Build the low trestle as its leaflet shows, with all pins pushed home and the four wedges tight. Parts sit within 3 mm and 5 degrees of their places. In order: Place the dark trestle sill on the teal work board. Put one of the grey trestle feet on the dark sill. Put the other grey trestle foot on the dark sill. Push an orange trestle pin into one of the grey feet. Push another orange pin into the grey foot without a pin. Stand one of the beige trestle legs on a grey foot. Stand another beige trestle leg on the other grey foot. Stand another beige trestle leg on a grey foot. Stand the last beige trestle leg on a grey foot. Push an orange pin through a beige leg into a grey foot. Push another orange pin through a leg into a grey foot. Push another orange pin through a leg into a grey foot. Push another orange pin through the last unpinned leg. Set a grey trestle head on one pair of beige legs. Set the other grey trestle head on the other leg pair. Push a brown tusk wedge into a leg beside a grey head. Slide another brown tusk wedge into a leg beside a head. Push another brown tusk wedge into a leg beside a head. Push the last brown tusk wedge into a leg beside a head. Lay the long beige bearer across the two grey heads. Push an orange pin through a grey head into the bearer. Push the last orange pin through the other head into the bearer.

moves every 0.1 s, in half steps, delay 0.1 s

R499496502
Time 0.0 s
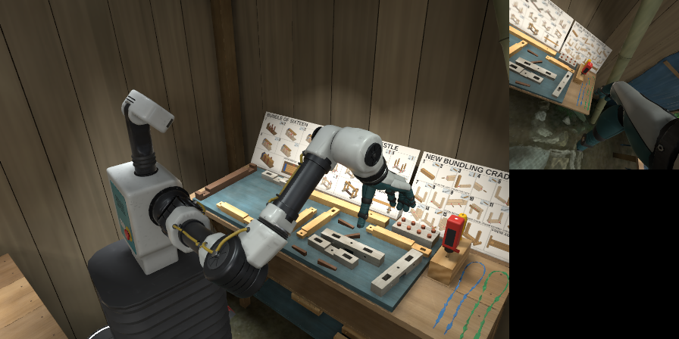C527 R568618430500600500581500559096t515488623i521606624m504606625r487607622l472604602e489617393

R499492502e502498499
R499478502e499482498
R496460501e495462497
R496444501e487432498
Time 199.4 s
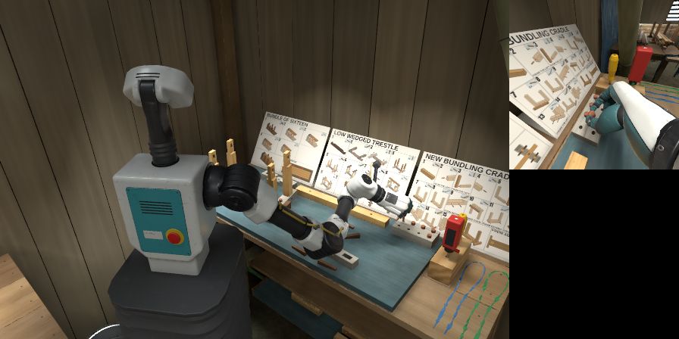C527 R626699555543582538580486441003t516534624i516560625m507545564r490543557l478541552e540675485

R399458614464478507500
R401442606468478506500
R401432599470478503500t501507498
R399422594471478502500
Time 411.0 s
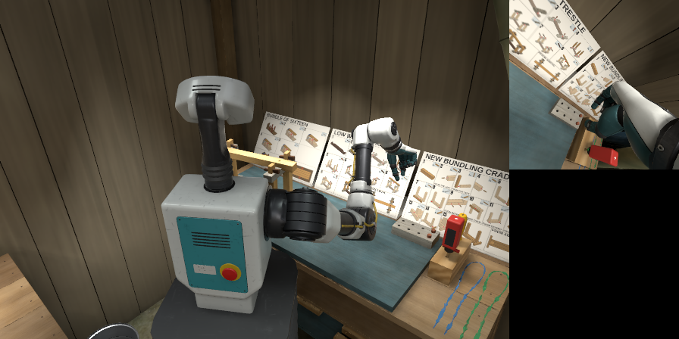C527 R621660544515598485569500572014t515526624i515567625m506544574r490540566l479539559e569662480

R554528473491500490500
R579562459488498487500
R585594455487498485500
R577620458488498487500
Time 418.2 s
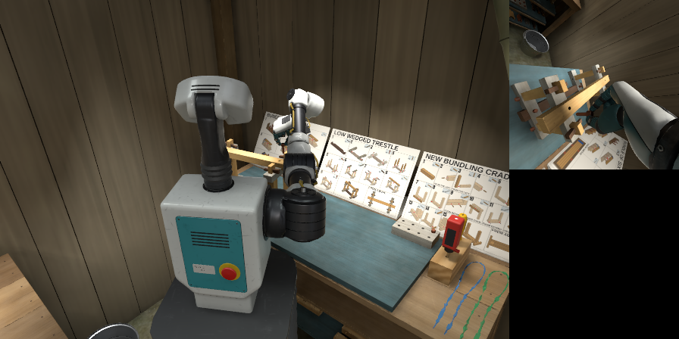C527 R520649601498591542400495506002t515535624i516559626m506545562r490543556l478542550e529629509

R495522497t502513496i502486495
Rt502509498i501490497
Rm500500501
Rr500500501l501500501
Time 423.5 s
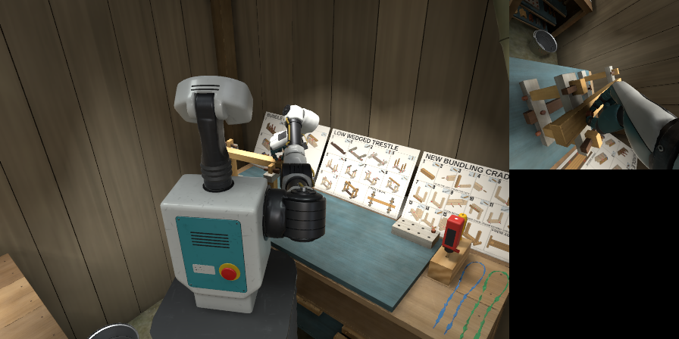C527 R519665600500590543400499503004t515533625i515560627m506545562r489543556l478542551e527637507

Rt500490500i499511499m500500502r500499502l500499501
Ri499511498m500497504r500499504l501498505
Rt500495500i499507499m500500505l500499503
Ri500501500m500499507r500499506l501498503
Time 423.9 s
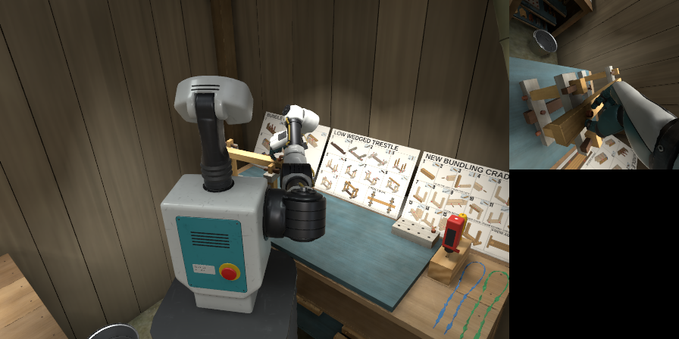C527 R519665601500590543400499503018t514524625i515570625m507543565r490542559l479540554e527637507

Ri500498501m500500506l501498503
Rt500501500m500500505r500499504
Ri500498500m500500502r500500502l500500502
Rm500500502r500500502
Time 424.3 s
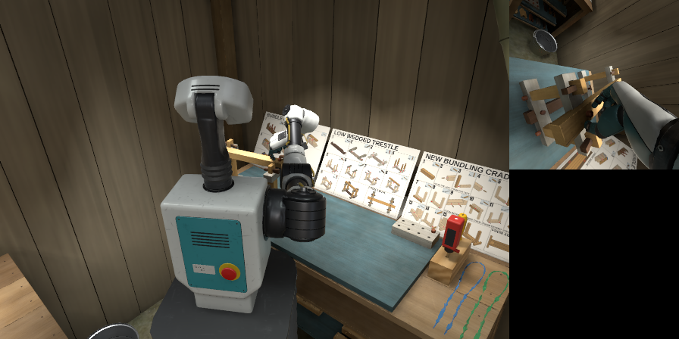C527 R519665601500590543400499503017t515525625i515569626m507543573r490540565l479539558e527637507

Rl500500501
R497496497l500500501
R497488497
R499478496
R503460495500502500500
R512450490500506500500
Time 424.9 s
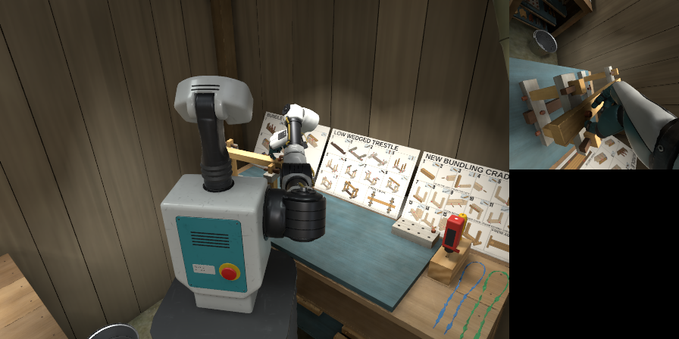C527 R519662600500590543400499503016t515525625i515569626m507543574r490540566l478539559e528636507

R543460476500518500500
R574478461500530500500
R601492448500538500500
R616494442500544500500
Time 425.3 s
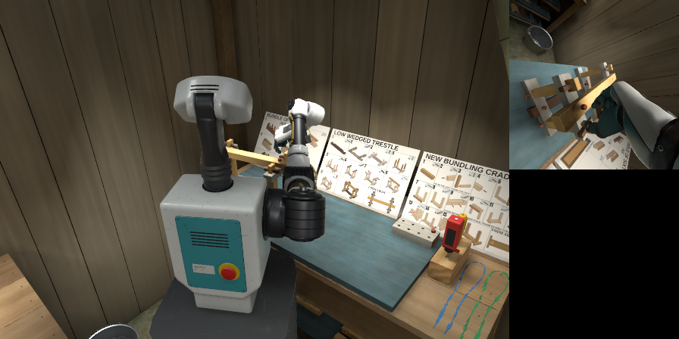C527 R529656595506590543401499517016t515525625i515569626m507543574r490540566l478539559e532645504

R626498439498548501500
R629498437498550499500
R627498438498548499500
R627496438499550498500
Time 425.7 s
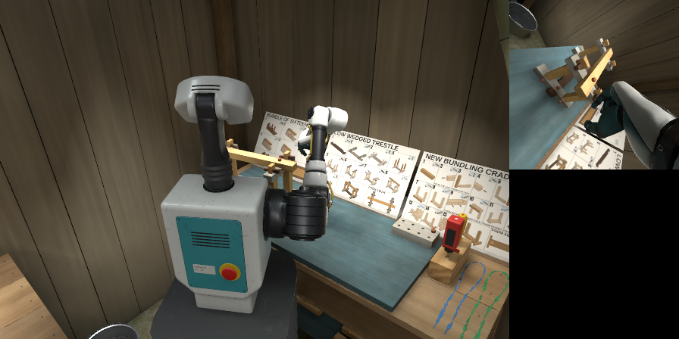C527 R555656584519590538412499548016t515525625i515569626m507543574r490540566l478539559e545657496

R626496439500550500500
R627496438500550500500
R627496438498550501500
R630496439498550499500
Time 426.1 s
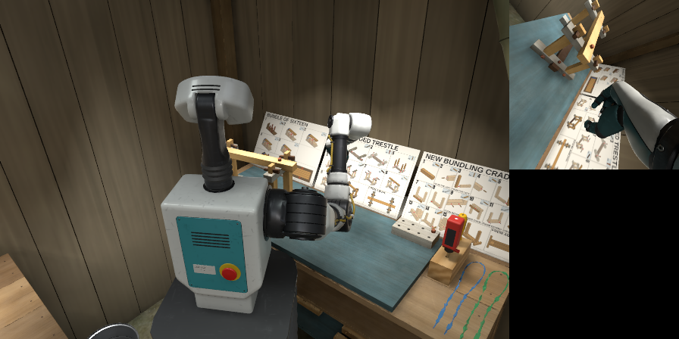C527 R581656572531591529433499574016t515525625i515569626m507543574r490540566l478539559e561662486

R628496440499550498500
R630498439499552498500
R628504440499550498500
R626512441499548498500
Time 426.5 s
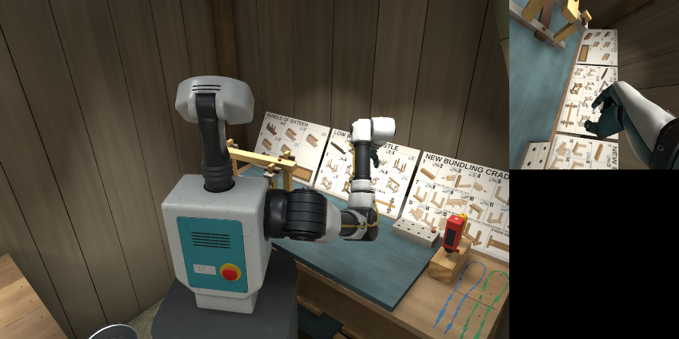C527 R608656560539591516462499593016t514525625i515569626m507543574r490540566l478539559e575661475

R620532442499546498500
R613556447499544498500
R601584453500538500500
R586602459499534498500
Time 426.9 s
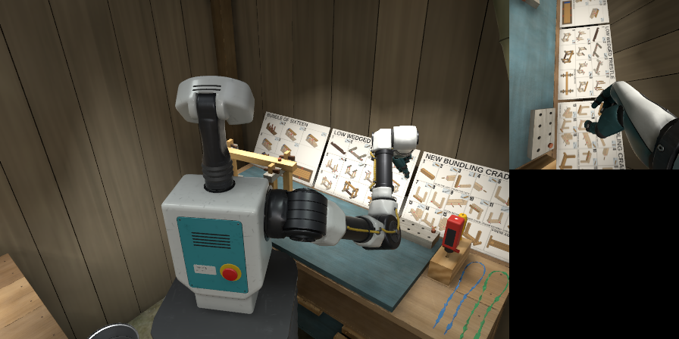C527 R632665549542591503492500600016t514525625i515569626m507543574r490540566l478539559e583662463

R576614462499530498500
R572618463499528498500
R567612467499526498500
R558608470501522498500
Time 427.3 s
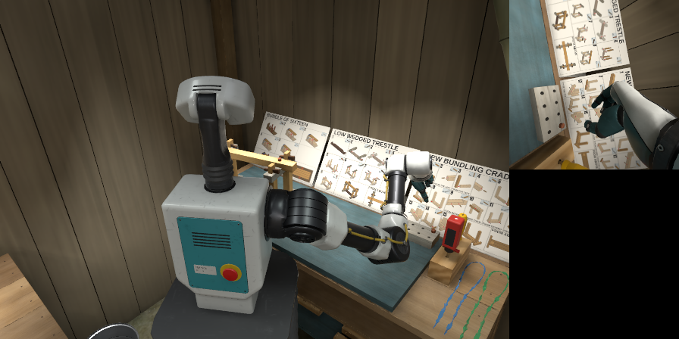C527 R648687541542591494513501599016t514525625i515569626m507543574r490540566l478539559e584666457

R540592479501516498500
R519572488
R503546497500504500500
hold
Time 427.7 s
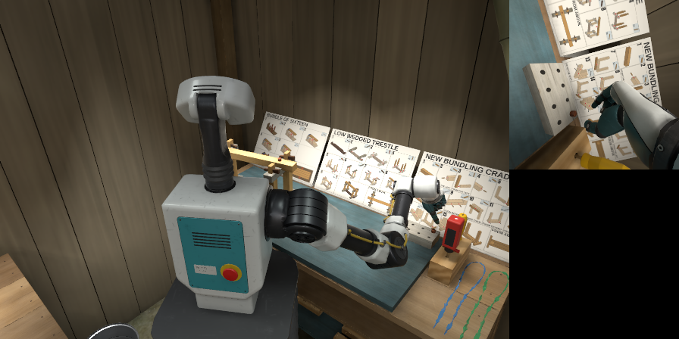C527 R656705537541591490522500597016t514525625i515569626m507543574r490540566l478539559e582668457

R496502499
hold
hold
hold
hold
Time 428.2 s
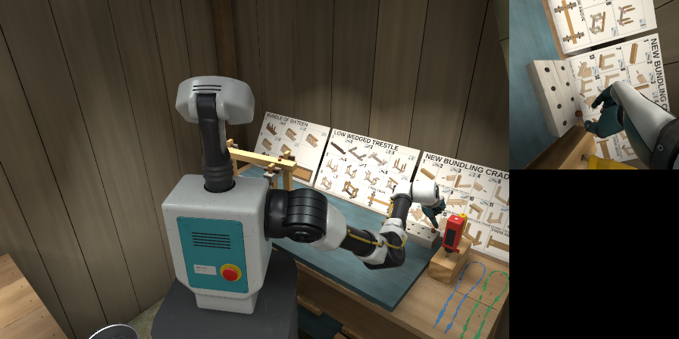C527 R656707537541591490523500597016t514525625i515569626m507543574r490540566l478539559e581668457

R498516499
R498536499
R498544499
R498532499
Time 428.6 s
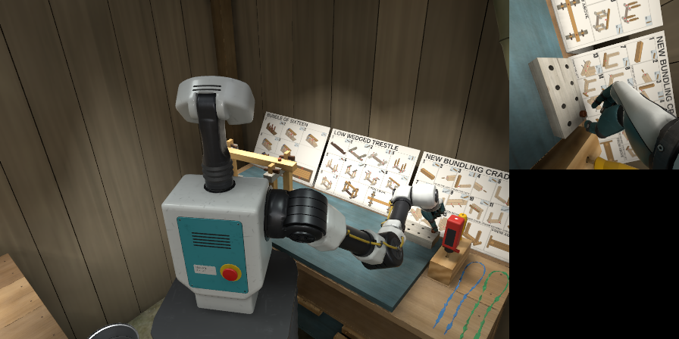C527 R656713537541591490523501597016t514525625i515569626m507543574r490540566l478539559e580669458

R497516497501498498500
hold
Rt501500500
hold
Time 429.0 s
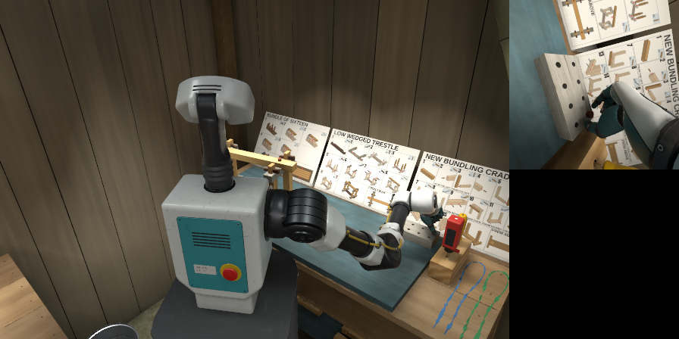C527 R656715537542590491522500598016t514525625i515569626m507543574r490540566l478539559e579670458

hold
Rt501506500i501494500
hold
Rt500506500i500494500
Rt501506500i500498500
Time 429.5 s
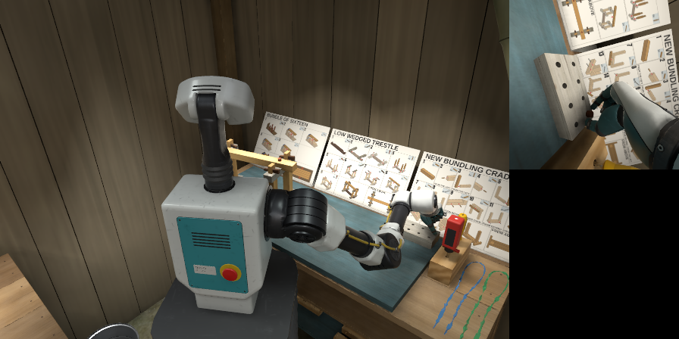C527 R656715537542590491522500598009t515530625i515565626m507543574r490540566l478539559e579670458

Rt501506499i500499499
Rt501506499
Rt501506500
Rt500503499i500495499
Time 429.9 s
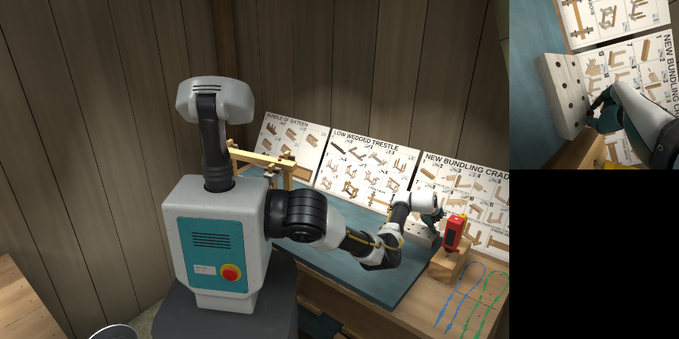C527 R656715537542590491522500597004t515535625i515564625m507543574r490540566l478539559e579670458

Rt501509497i501489498m500500498r500500498l501501499
Rt502514494i502484495m500500497r500500497l501501497
Rt502510496i502489496m500500497
Rt501508497i501492497m500500497r500500497l501500497
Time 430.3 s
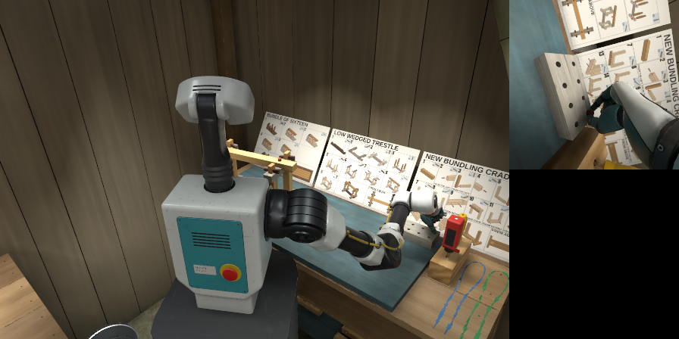C527 R656715537542590491522500598001t515536624i516561625m507543571r490540563l479540557e579670458

Rt501506498i501495499m500500497r500500497
Rm500500497l500500498
Rm500500497r500500497l500500498
Rm500500497l500500498
R498490499
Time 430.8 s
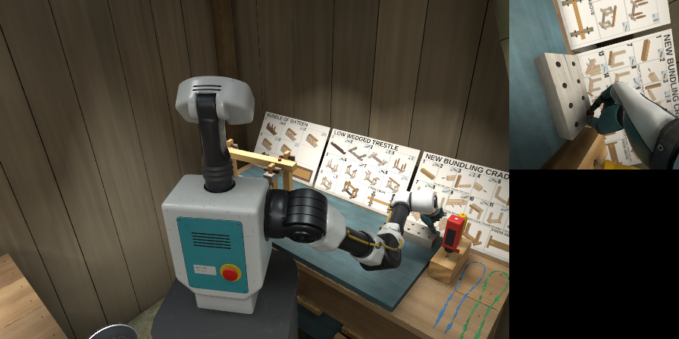C527 R656715537542590491522500598002t515536624i516561625m507544567r490540560l479540554e579670458

R498482499m500501498r500501498l500501499
R498470501
R498462499
R498450499i501494498m500500499r500501499l500501499
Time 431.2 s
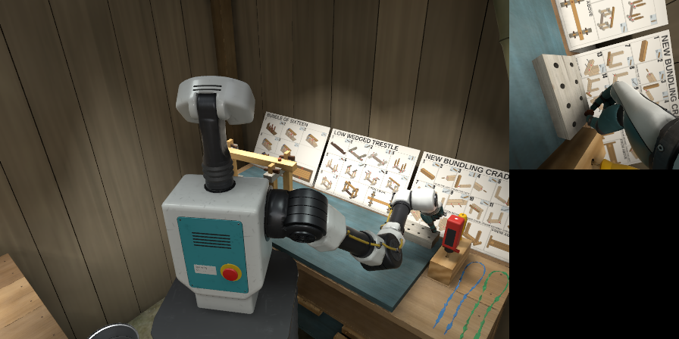C527 R656712538542590491522500598002t515536624i516561625m507545565r490541558l478540552e580669457

R495436497
R490406501
R483380505
R476362510t500507498i501493498r500501499
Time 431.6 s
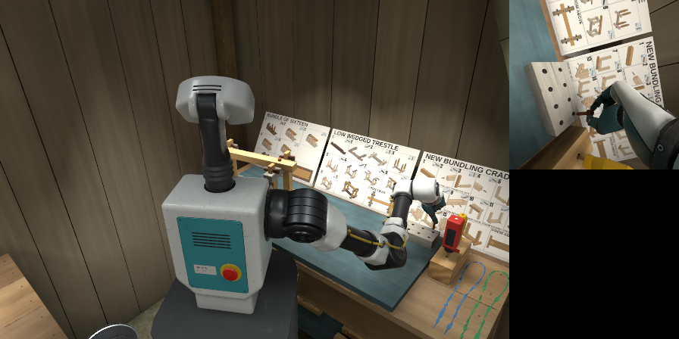C527 R655698538542590491522500598002t515536624i516561625m507545564r490542557l478541552e584666456

R470358511t500509497i501491497
R466358512501500502500t500511497i501489497m500500499
R462360514502498501500t501512496i502488496
R449364518t501514495i502486495
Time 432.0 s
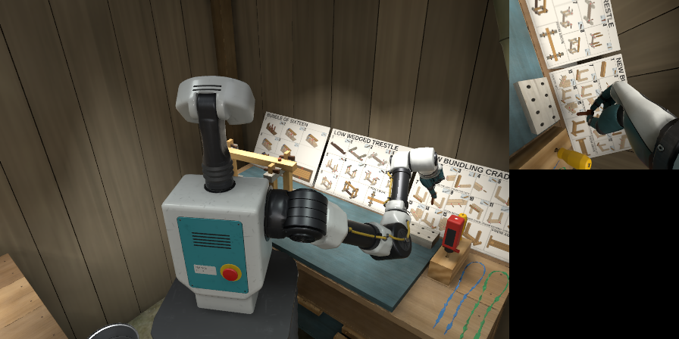C527 R649671540542591491522499598001t515536624i515561625m507545563r490543556l478541551e586659462

R436376524502498499500t501512496i502488496
R420404531502498499500t501510497i501490497l500501499
R410432534502498499500t501508498i502491498
R418462531502498499500t501506498i501493498
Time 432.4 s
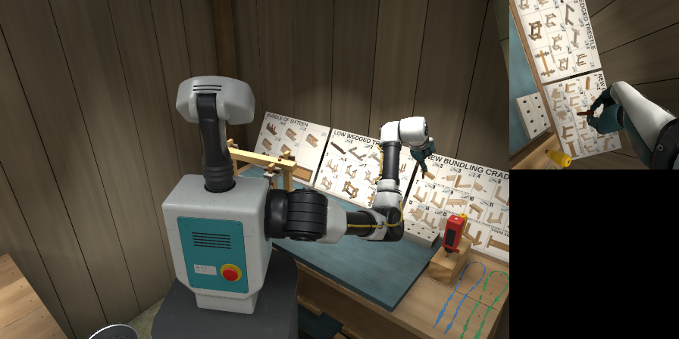C527 R637650546542591494520497598001t515536624i515561625m507545563r490543556l478542551e580656475

R436480524502498499500t501508498i502491497
R466492511t500506499i500493498
Rt500506498l501499501
Ri501494498
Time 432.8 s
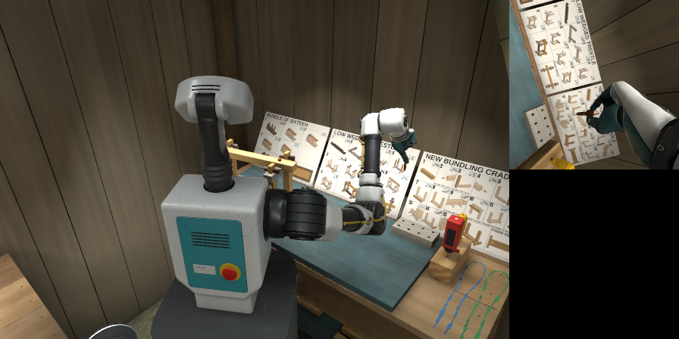C527 R626646550542590495519496598002t515535624i515561625m507544563r490543556l478542551e575657479

hold
R496496499
B501502504
B506507517
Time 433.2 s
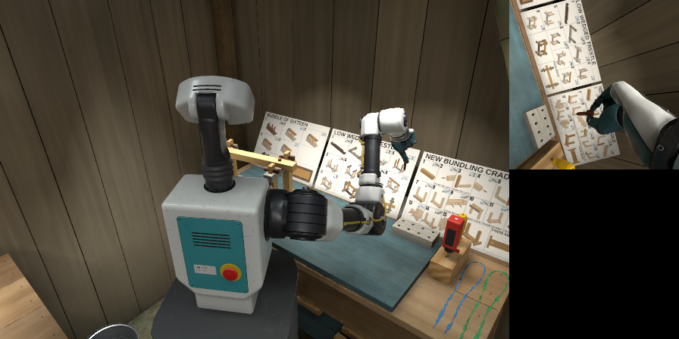C527 R626646550542591495519496598002t515535624i516561625m507544563r490543556l478541551e574657480

B512514534
B516520549
B519525559
B521528565
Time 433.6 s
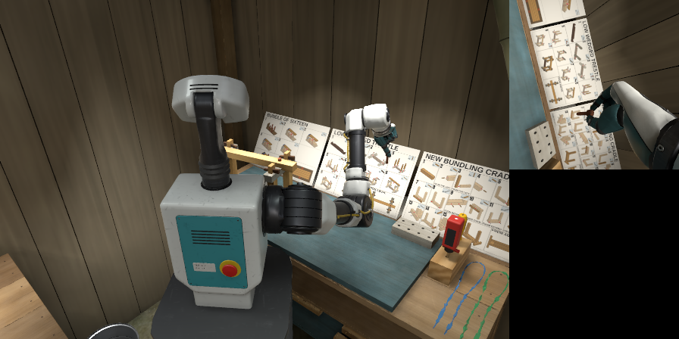C527 R606646572542591500508496600002t515535624i516561625m507544563r490543556l478541551e559657500

B521527564
B519523557
B515518546
B509512530
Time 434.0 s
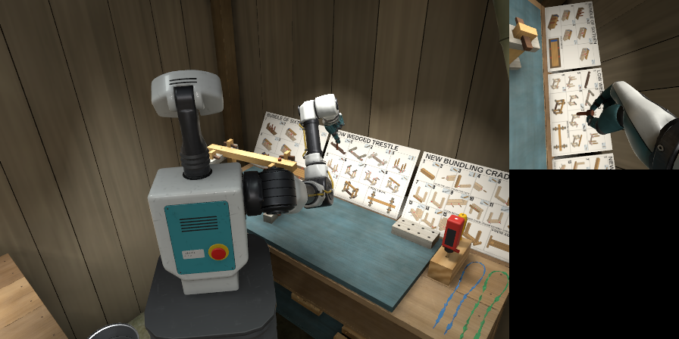C527 R568646604542590507490497599002t515535624i516561625m507544563r490543556l478541551e539657522

B504505513
B505503512
B512507526
B520512543
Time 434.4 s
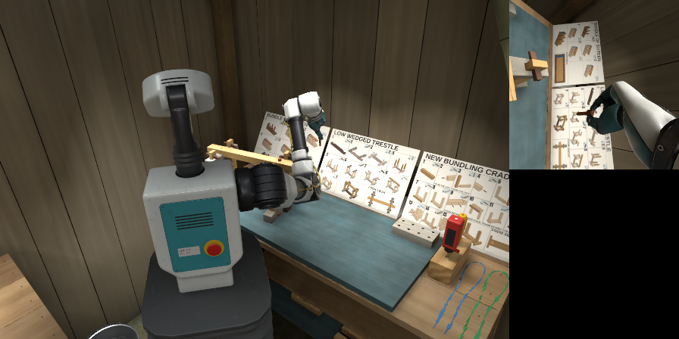C527 R559646610541591510484496599002t515535624i516561625m507544563r490543556l478541551e532657529

Rt501507498i501493498 B526516556
B529518563
B529519565
Rm500500501 B527517560
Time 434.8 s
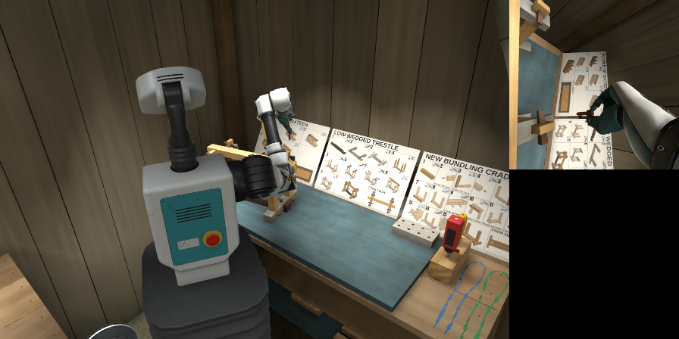C527 R518647636539591517467496594002t515535624i516561625m507544563r490543556l478541551e506657551

B522514551
B515510536
B508505518
hold
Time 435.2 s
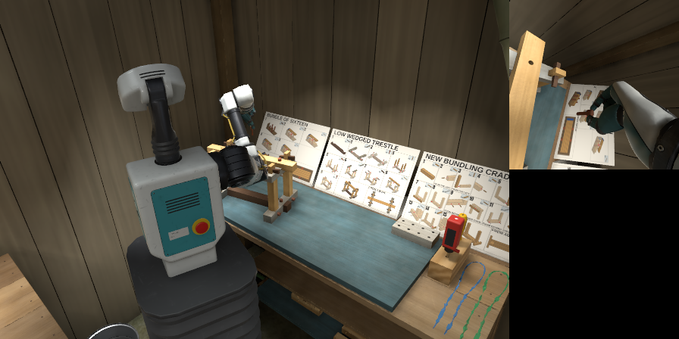C527 R487646649537590522455497589002t515535624i516561625m507544564r490543556l478541551e490657561

hold
hold
hold
hold
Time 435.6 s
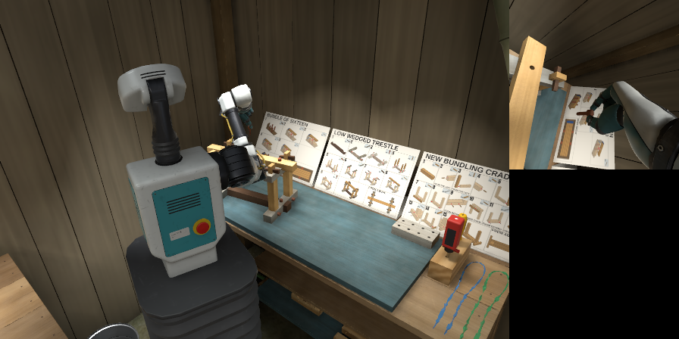C527 R488646649536591522455496589002t515535624i516561625m507544564r490543556l478541551e490657561

hold
hold
hold
R474494489502500501500
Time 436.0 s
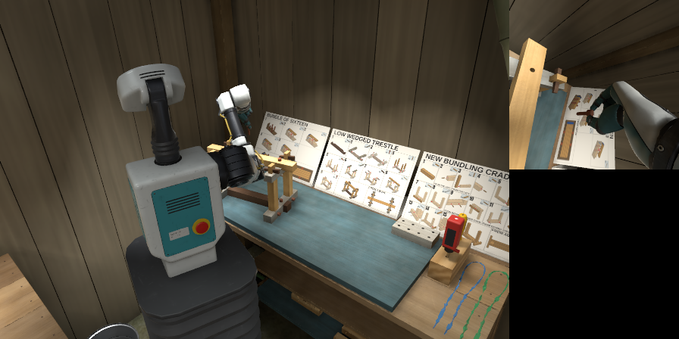C527 R487646649536590522455496589002t515535624i516561625m507544564r490543556l478541551e490657561

R440492483502498501500
R399494472504498501500
R378496464504496501500
R373508461504496501500
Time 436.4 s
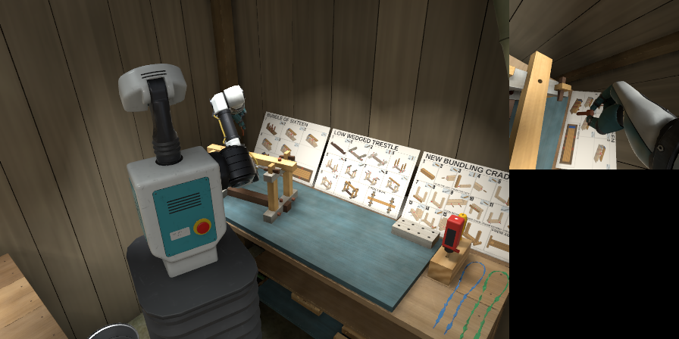C527 R474646646535590524454494589002t515535624i516561625m507544564r490543556l478541551e475660560

R389518465502498501500t501509498i501491497m499500499
R430530475502498501500t501507498i501493498
R469532487t501506498
R494528495
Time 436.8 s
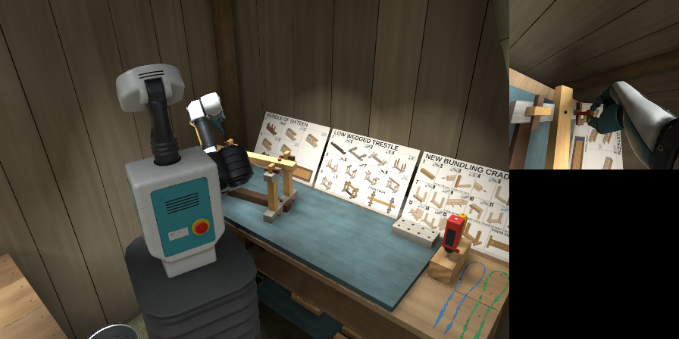C527 R455650640534590527452492588002t515536624i516561625m506544563r490543556l478541551e463665554

R499516498m500500501
R499506498i500494498
hold
hold
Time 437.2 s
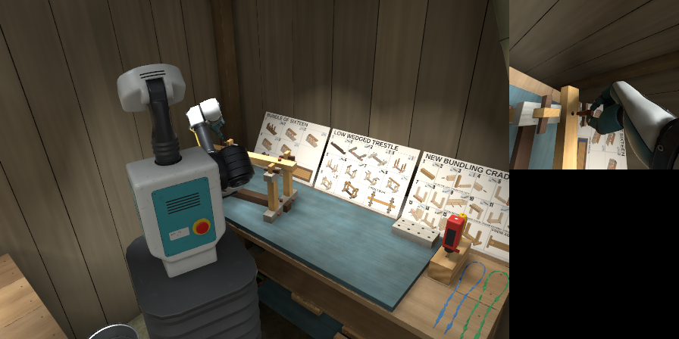C527 R455654640534590527452492588002t515535624i516561625m506544564r490543556l478541551e463666552

hold
R499496496
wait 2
R499500496
R499504496498500501500
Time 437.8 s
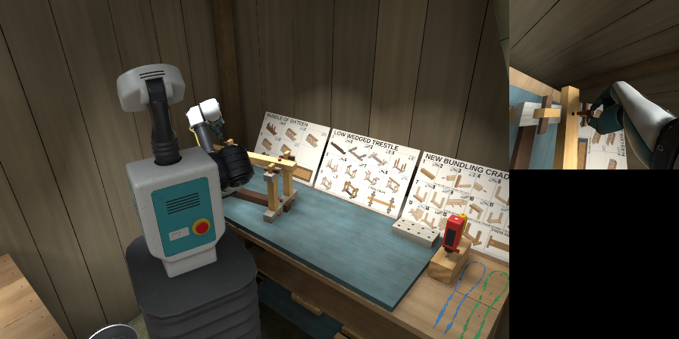C527 R455654640534590527452492588002t515536624i515561625m506544564r490543556l478541551e463666552

R499506496496500501500
R499508498496500499500
R499508498496500499500
R499506498
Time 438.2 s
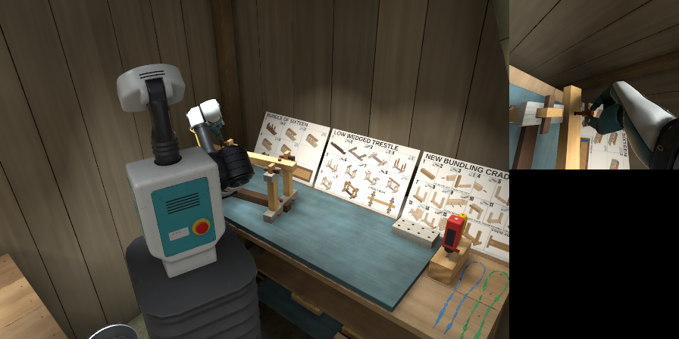C527 R455656640534591525452494588002t515536624i515561625m506544564r490543556l478541551e464666552

hold
R499500496
R499500496t499506498i501493498
R499500496
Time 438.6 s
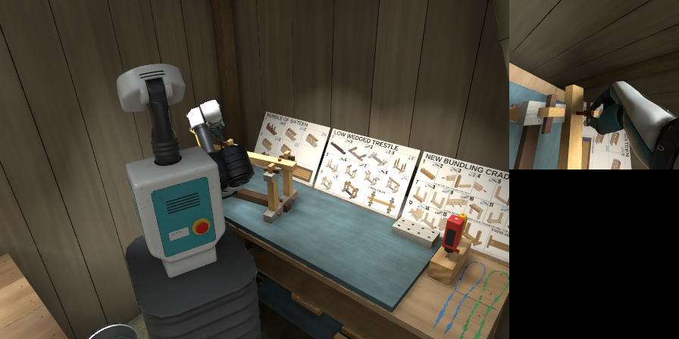C527 R455657640534591524452495588002t515536624i515561625m506544564r490543556l478541551e464667552

R499500496
R499504496
R499508496
R499508498
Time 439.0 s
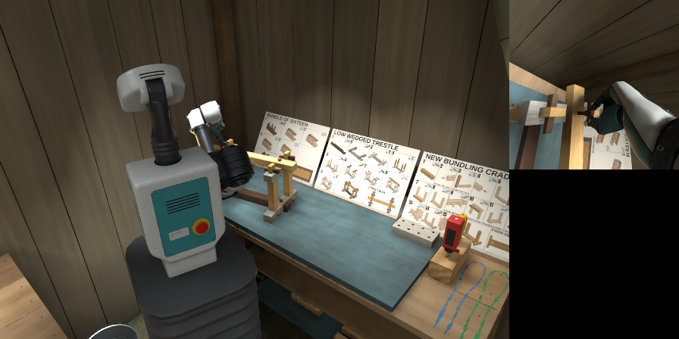C527 R455659640534591524452495588002t515536624i516561625m506544564r490543556l478541551e464668552

R499508498
R499508496
R499510496
R499508496
